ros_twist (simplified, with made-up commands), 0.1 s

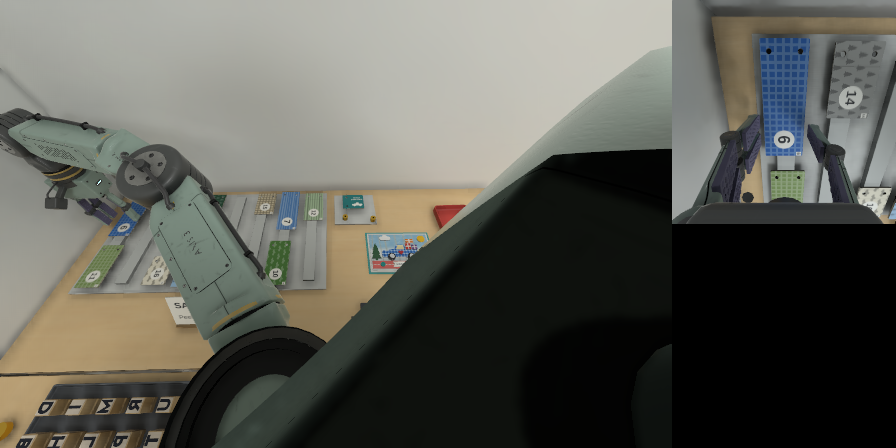R 902 145 846, 0 0 -100, -64 -77 0, 60. Base. Head -41 53. Camera 212 -49 1326, 46 -40 -80, -66 -76 0

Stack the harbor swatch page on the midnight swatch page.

twist: {linear: {x: -0.006, y: -0.004, z: 0.002}, angular: {x: 0.00, y: 0.03, z: -0.04}}
gripper: {position: 0.060}
cmd_vel: {linear: {x: 0.000, y: 0.000}, angular: {z: 0.00}}
head: {pan: 0.00, tilt: 0.00}
